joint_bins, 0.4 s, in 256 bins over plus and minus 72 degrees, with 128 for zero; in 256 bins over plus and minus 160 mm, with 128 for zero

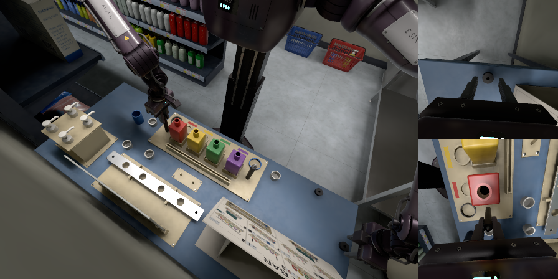R joints 87 41 -125 116 -57 -17 71, 342 -168 102, 0 -1 -100, 100 0 0, 16. L joints 69 64 -123 48 -41 24 -3, 385 632 30, -1 0 -100, 100 -1 -1, 47. Torso joints 892. Base. Camera 677 227 719, -48 -25 -84, -53 85 4

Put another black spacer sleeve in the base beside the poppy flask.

125 127 127 125 131 127 126 70 128 128 128 128 128 128 128 109 128 128 128 128
